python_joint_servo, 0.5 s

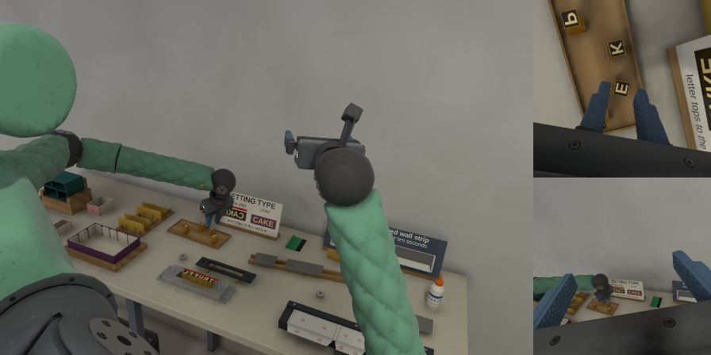R joints 45 25 -15 141 -126 72 22, 618 -67 592, 64 77 -7, 76 -64 -5, 110. L joints 70 61 -87 97 -119 87 -55, 770 503 66, 3 34 -94, 100 -9 0, 28. Torso joints 766. Camera 24 -533 859, 63 65 -43, 73 -68 4
right.servo_j([0.782, 0.444, -0.264, 2.460, -2.206, 1.263, 0.389])
right.gripper.move(0.110)
left.servo_j([1.216, 1.060, -1.525, 1.694, -2.079, 1.521, -0.961])
left.gripper.move(0.028)
torso.move(0.766)

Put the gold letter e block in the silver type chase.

left.servo_j([1.186, 1.053, -1.533, 1.658, -2.097, 1.477, -0.974])
